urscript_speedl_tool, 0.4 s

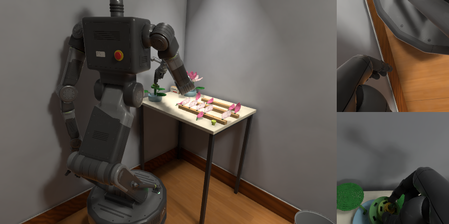R -87 353 1511, -26 97 -3, -24 -4 97, 8, tips 15 31 124, 16 63 126, 7 45 65, -10 42 58, -22 41 53. L -565 841 1033, -34 73 -59, -24 -67 -70, 96, tips 15 12 123, 21 -106 124, 4 -106 125, -13 -107 122, -28 -104 102. Base. Camera 1256, 1 36 93, 100 -3 0

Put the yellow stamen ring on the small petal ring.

speedl(in_tool([0.000, 0.000, 0.000, 0.00, 0.00, 0.00]), a=5) # right
rq_move(228) # right
set_thumb([-0.002, -0.020, 0.004]) # right
set_index([-0.003, 0.023, 0.005]) # right
set_middle([0.000, 0.000, -0.003]) # right
set_ring([0.000, 0.000, -0.004]) # right
set_little([-0.001, 0.003, -0.003]) # right
speedl(in_tool([0.000, 0.000, 0.000, 0.00, 0.00, 0.00]), a=5) # left
rq_move(0) # left
set_thumb([0.000, 0.000, 0.000]) # left
set_index([0.000, 0.000, 0.000]) # left
set_middle([0.000, 0.000, 0.000]) # left
set_ring([0.000, 0.000, 0.000]) # left
set_little([0.000, 0.000, 0.000]) # left
set_base([0.000, 0.000, 0.000])
